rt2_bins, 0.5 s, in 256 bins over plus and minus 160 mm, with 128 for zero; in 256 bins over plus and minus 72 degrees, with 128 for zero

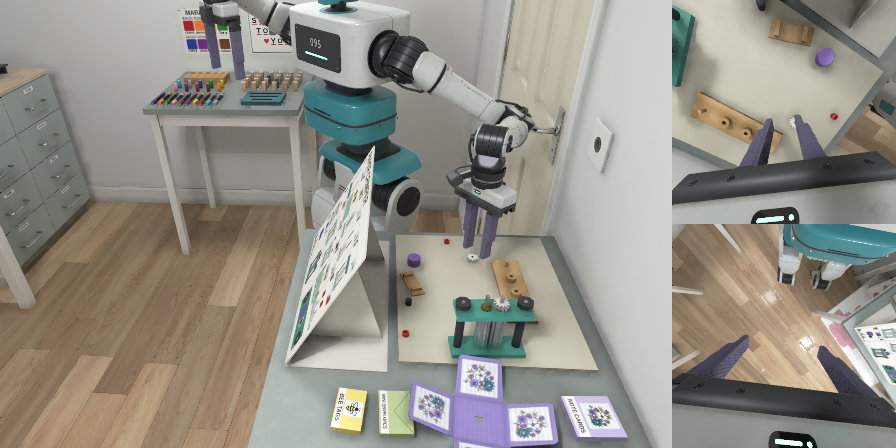R 354 -117 1167, 0 0 -100, 0 100 0, 128. L 130 574 866, 1 1 -100, -8 -100 -1, 40. Base. Camera 925 1124 1539, -49 -68 -55, -80 61 -3

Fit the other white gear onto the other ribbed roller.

0 128 128 128 128 128 128 0 115 113 113 128 128 131 176 128 128 128
